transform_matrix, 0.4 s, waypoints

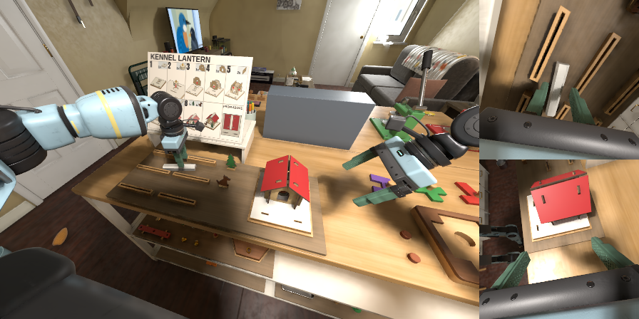R 537 -188 957, 0 57 -82, 100 -1 0, 110. L 586 343 864, -1 1 -100, -97 -25 1, 38. Base. Head 15 42. Camera 212 22 1265, 72 19 -67, 26 -97 0
right matrix: 0.007 1.000 -0.001 0.537 0.819 -0.005 0.573 -0.188 0.573 -0.005 -0.819 0.957; gripper: 0.110
left matrix: 0.250 -0.968 -0.007 0.586 -0.968 -0.250 0.006 0.343 -0.008 0.006 -1.000 0.864; gripper: 0.038
base: 0.000 0.000 0.000
head: 0.262 0.733

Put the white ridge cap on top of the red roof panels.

right matrix: 0.009 1.000 0.001 0.537 0.820 -0.008 0.572 -0.188 0.572 -0.005 -0.820 0.956
left matrix: 0.241 -0.970 -0.001 0.588 -0.970 -0.241 -0.001 0.345 0.001 0.001 -1.000 0.831
